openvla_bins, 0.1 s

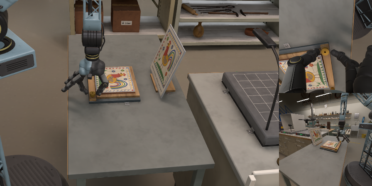R -220 -11 1624, -8 81 58, -100 -9 0, 35, tips 0 -30 176, 30 125 156, 0 28 178, -30 125 156. Base. Camera 1013, 7 -81 -58

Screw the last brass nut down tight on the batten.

128 128 129 130 109 115 58 128 128 128 128 128 128 128 128 128 128 128 128 128 128 128
